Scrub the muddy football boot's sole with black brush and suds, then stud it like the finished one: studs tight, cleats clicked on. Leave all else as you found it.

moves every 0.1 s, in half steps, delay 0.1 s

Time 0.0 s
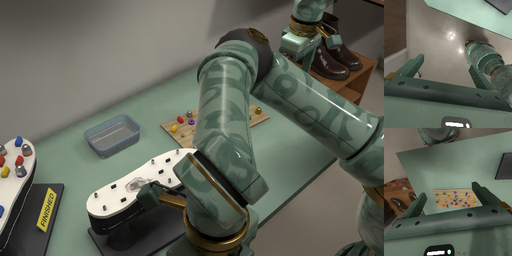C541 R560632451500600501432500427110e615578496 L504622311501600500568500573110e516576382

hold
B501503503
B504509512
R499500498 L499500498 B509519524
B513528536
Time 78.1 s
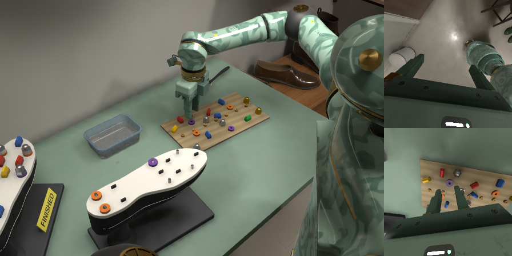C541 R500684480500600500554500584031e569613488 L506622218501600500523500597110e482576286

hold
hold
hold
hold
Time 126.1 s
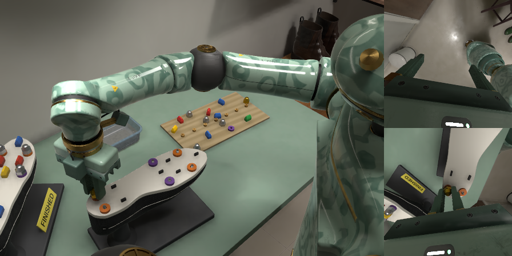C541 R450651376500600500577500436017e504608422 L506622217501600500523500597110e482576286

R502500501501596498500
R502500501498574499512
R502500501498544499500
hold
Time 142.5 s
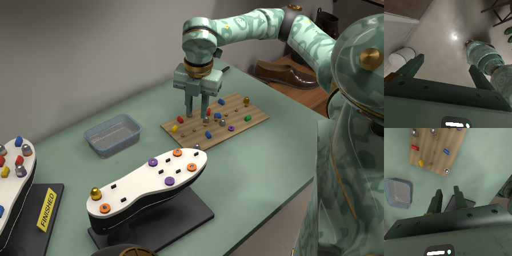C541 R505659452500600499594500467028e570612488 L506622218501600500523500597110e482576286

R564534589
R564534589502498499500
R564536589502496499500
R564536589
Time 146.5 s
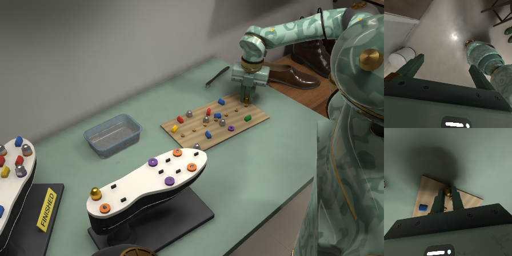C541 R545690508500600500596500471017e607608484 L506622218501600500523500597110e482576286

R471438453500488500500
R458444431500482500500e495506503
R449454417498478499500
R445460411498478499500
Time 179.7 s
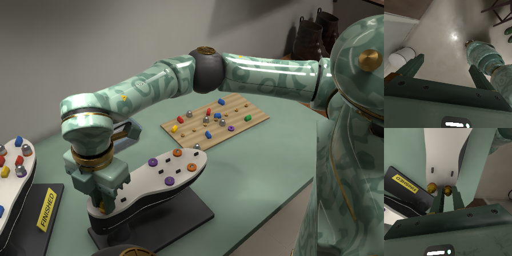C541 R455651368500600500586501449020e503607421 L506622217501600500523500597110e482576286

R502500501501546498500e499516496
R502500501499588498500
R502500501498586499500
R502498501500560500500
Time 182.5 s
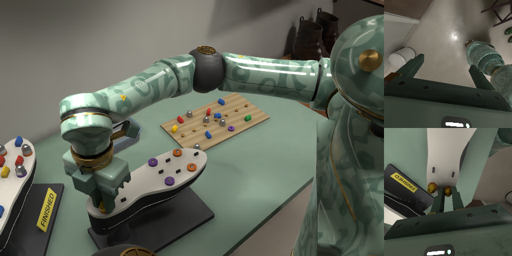C541 R455651368500600500588500453018e503606421 L506622217501600500523500597110e482576286

hold
hold
R502500499
R502498499
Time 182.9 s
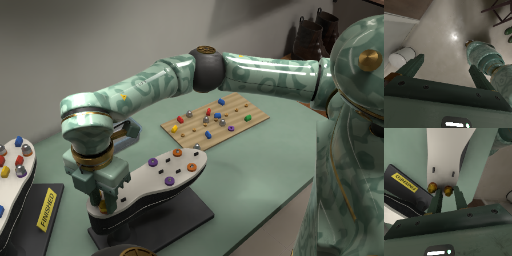C541 R455651368500600500587500451028e503606421 L506622217501600500523500597110e482576286

R502482501
R504466507500498500500e501486502
R513464537500486500500
R524472568500472500500
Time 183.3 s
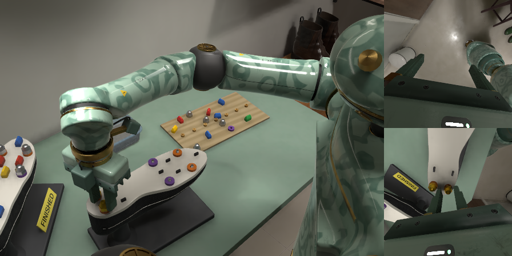C541 R456647369500600500588500453028e504604424 L506622217501600500523500597110e482576286

R532484593500464500500
R536494600500462500500
R537498605500460500500
R537500605501460498500
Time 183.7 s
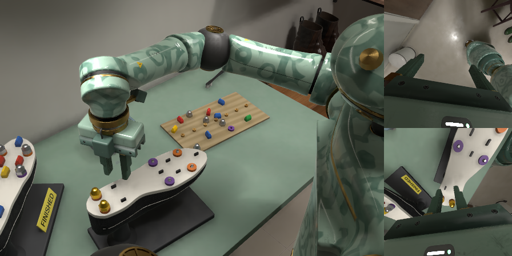C541 R462644388499600500597501476028e511602444 L506622218501600500523500597110e482576286

R537502605501460498500
R535508602500460500500
R536522600500458500500
R535536596502460499500
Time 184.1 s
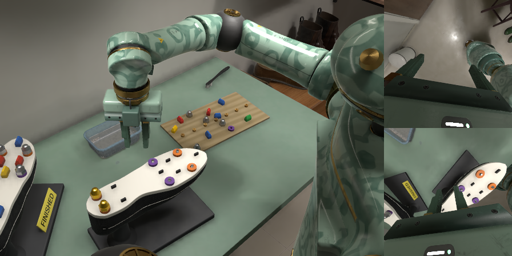C541 R470645410499600499600501506028e522602462 L506622217501600500523500597110e482576286

R533542595502460499500
R531542595500460500500
R533542595500460500500
R534542593500462500500
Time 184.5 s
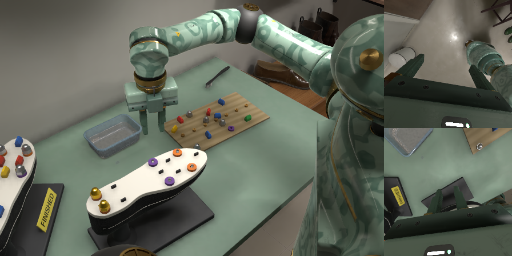C541 R477654430500600499594500535028e536606475 L506622217501600500523500597110e482576286

R534542593502462501500
R534540593502460501500
R532540593502460501500
R531542595500460500500
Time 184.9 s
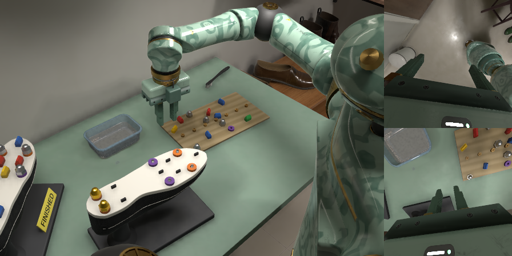C541 R484663450500600500580500560028e550609483 L506622217501600500523500597110e482576286

R533542595500460500500
R533542595501460502500
R532542593501460502500
R532542593502462501500
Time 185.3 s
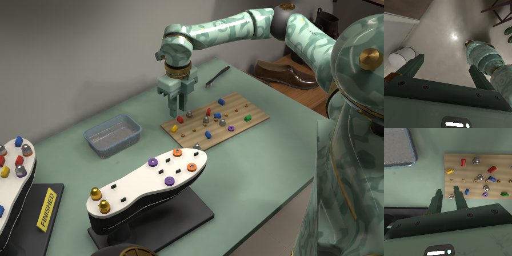C541 R491673470500600500559500581028e562611487 L506622218501600500523500597110e482576286

R530544591502462501500
R527546579502466501500
R519544553500478500500
R509538527500488500500
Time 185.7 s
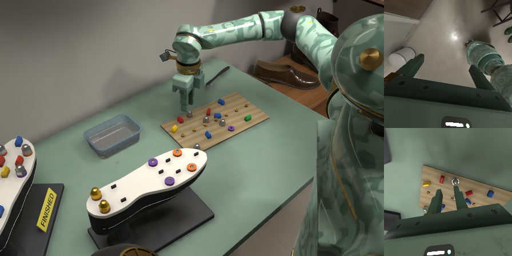C541 R497682488500600500537500593028e568614488 L506622218501600500523500597110e482576286

R502520509
hold
R500498500
hold
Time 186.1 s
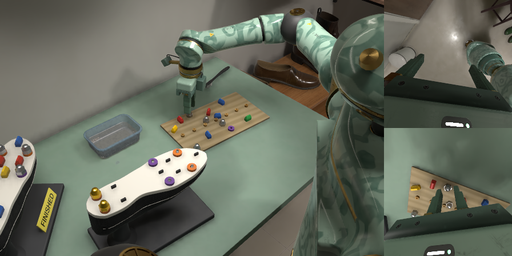C541 R498686490500600500534500594028e568614488 L506622217501600500523500597110e482576286

R500502500
R502510499
R502520499
R501526498500502500500
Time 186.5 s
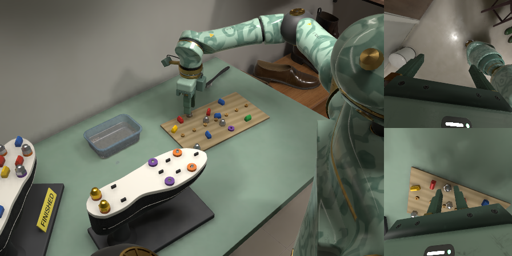C541 R498688490500600500534500594028e567615488 L506622217501600500523500597110e482576286

R501526498
R500516500
hold
hold
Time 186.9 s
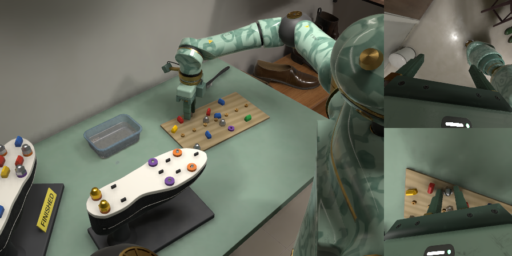C541 R498692489501600500535500594028e566616487 L506622218501600500523500597110e482576286

R500498500499500502472
hold
hold
R502498499
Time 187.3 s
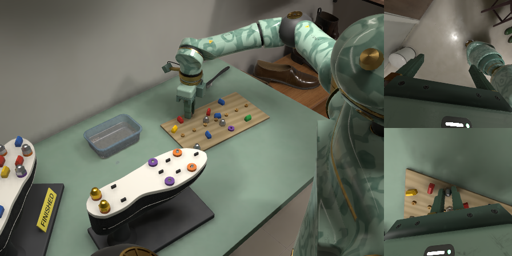C541 R498692489500600499534501594017e567616487 L506622218501600500523500597110e482576286

hold
hold
hold
R500482500
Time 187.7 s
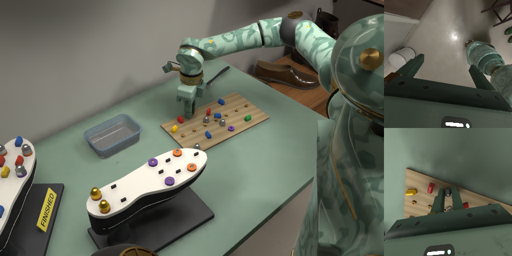C541 R498692489500600499534501594017e567616487 L506622218501600500523500597110e482576286

R499464498500498500500
R496446476501490498500
R490434450501480498500
R484436426500470500500
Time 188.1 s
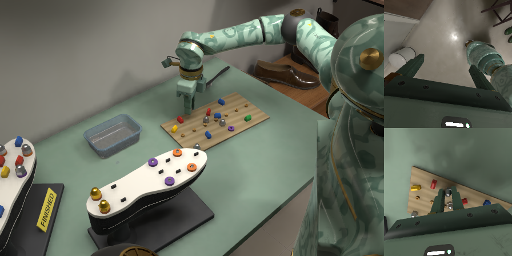C541 R497684486500600500530500595017e567613488 L506622218501600500523500597110e482576286

R482444411500464500500
R480446404500462500500
R478446403500462500500e454474488
R480448404498462499500
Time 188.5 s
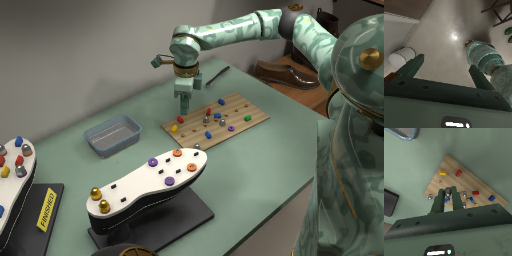C541 R493672468499600500505500600017e561609486 L506622218501600500523500597110e482576286

R480448402498462499500
R480448402500462500500
R478446403500462500500
R480448404500462500500
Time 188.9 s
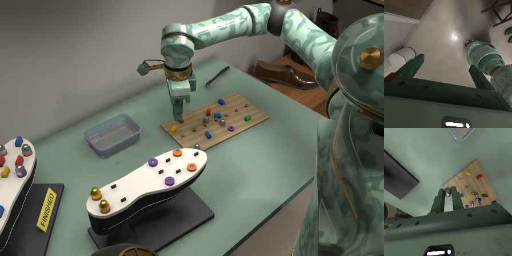C541 R488661447500600500477499597017e549604482 L506622218501600500523500597110e482576286

R480448404498462499500
R480448404498462499500
R480448404500462500500
R480456402500462500500
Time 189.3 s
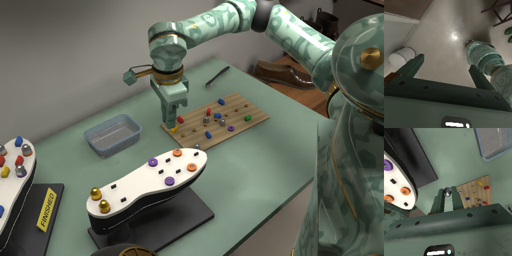C541 R483650427500600500451500587017e535597473 L506622218501600500523500597110e482576286

R479466399500462500500
R479484399498462499500
R479500408498466501500
R486516436499478502500
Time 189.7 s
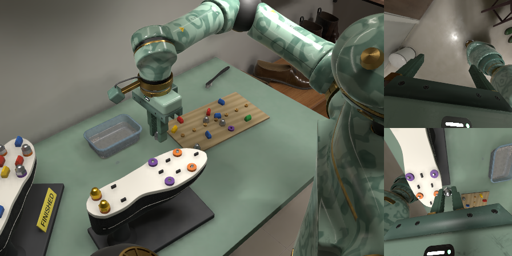C541 R478644406501600500429500570017e522593460 L506622217501600500523500597110e482576286

R494524467499488502500
R499518489
hold
hold
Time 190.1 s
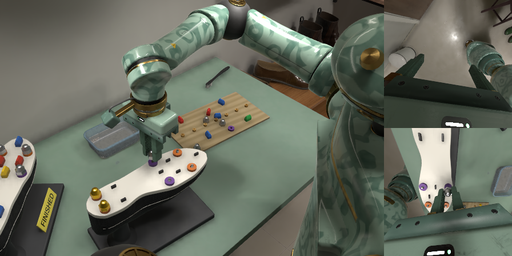C541 R476648399500600500423500564017e520595457 L506622218501600500523500597110e482576286

hold
R502500501
R501504502
R499508502
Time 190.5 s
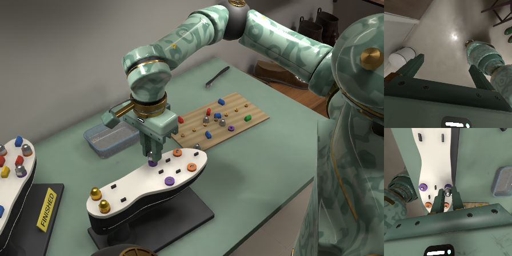C541 R476648399500600500423500564017e520595457 L506622217501600500523500597110e482576286

R500508500
R501508498
R502508501
R502506501
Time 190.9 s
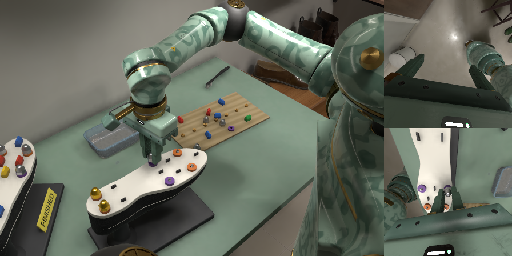C541 R476650399500600500423500564018e519597457 L506622217501600500523500597110e482576286

hold
hold
R499500502501546498500
R501500502501594498500
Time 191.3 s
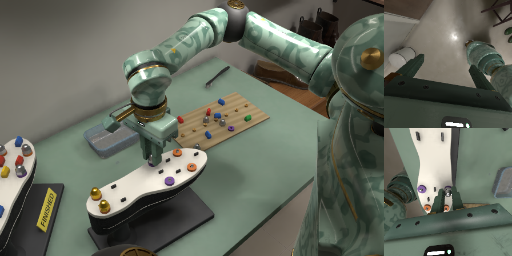C541 R476650399500600500425500566017e519597457 L506622217501600500523500597110e482576286

R502500501500614500500
R502500501500614500500
R502500501501614498500
R502500501501616498500
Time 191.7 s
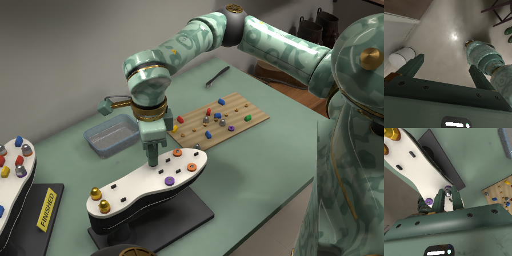C541 R476651399500600500497500600017e519601457 L506622217501600500523500597110e482576286

R502500501499616498500
R502500501498614499500
R502500501500614500500
R501500498501614498500
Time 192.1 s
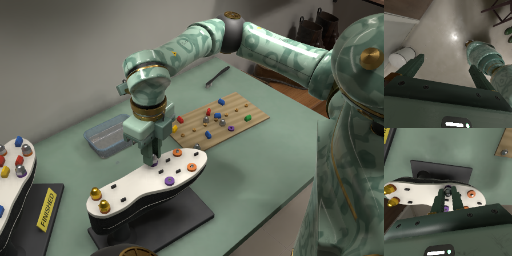C541 R476651400500600500572500569017e518606457 L506622217501600500523500597110e482576286

R501500498501614498500e493532494
R501500498501614498500
R501500498498614499500
R501500498498614499500
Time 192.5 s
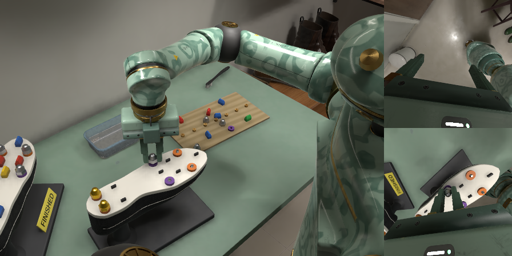C541 R477651400500600501600500493017e517612456 L506622218501600500523500597110e482576286

R501500498498614499500e497518495
R499500498500614500500
R499500498498612499500
R499500498498606499512
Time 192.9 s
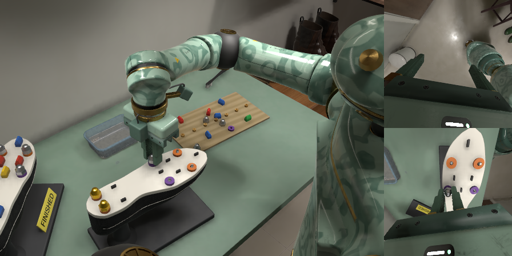C541 R477651399500600501562501421017e517616455 L506622218501600500523500597110e482576286

R498500499498566499500
R500500500498524499500
R502498501500504500500
hold
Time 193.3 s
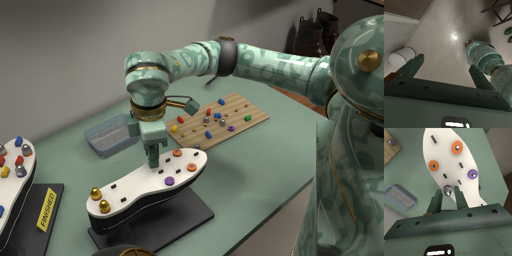C541 R476651399500600500526500403029e517618455 L506622217501600500523500597110e482576286

hold
R500500500
hold
hold
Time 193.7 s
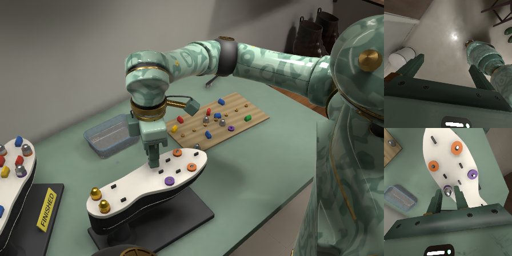C541 R476651399500600500526500404029e517618455 L506622217501600500523500597110e482576286

R501498498500454500500
R501498498499408502500
R502498501499386502500
R502500501499384502500
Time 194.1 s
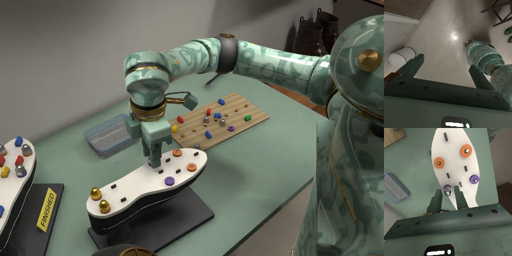C541 R476651399500600500564500423029e517614456 L506622217501600500523500597110e482576286

R502500501500386500500
R500500500500386500500
R500498500499386502500
R502498501499386502500
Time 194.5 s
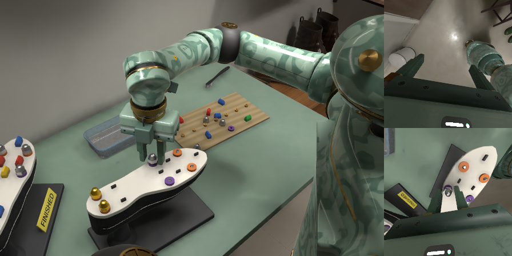C541 R476651399500600500600500495029e518608457 L506622217501600500523500597110e482576286

R502498501499386502500
R502498501499386502500
R502498501499386502500
R502500501499386502500
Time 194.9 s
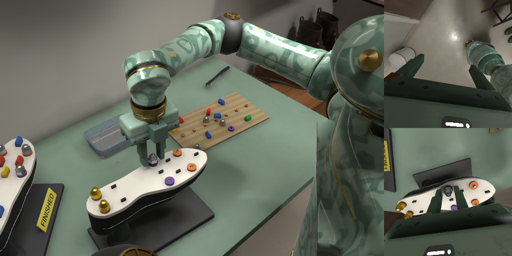C541 R476651399500600500570500571029e519603457 L506622217501600500523500597110e482576286

R500500500500386500500
R500498500502386501500
R501498498499384502500
R502498499499386502500
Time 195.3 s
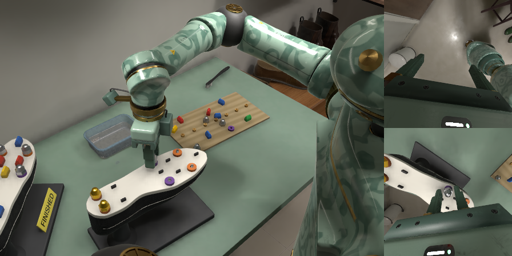C541 R476651399500600500495500600029e519598457 L506622217501600500523500597110e482576286

R502498501499386502500
R502500501499386502500
R500500500500386500500
R500498500500386500500
